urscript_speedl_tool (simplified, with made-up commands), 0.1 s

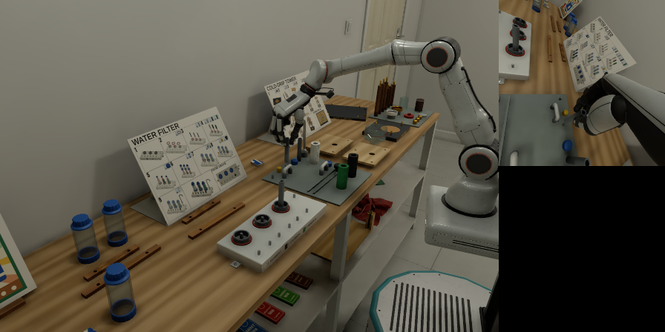R 149 602 1446, 0 100 0, -96 0 -27, 7, tips 21 52 177, 34 80 178, 9 82 178, -14 59 80, -31 59 73. Base. Camera 1517, 0 44 90, 100 0 0

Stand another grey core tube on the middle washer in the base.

speedl(in_tool([0.150, 0.095, -0.112, 0.00, 0.00, 0.00]), a=5)
rq_move(255)
set_thumb([0.000, 0.000, 0.000])
set_index([0.000, 0.000, 0.000])
set_middle([0.000, 0.000, 0.000])
set_ring([0.000, 0.000, 0.000])
set_little([0.000, 0.000, 0.000])
set_base([0.000, 0.000, 0.00])
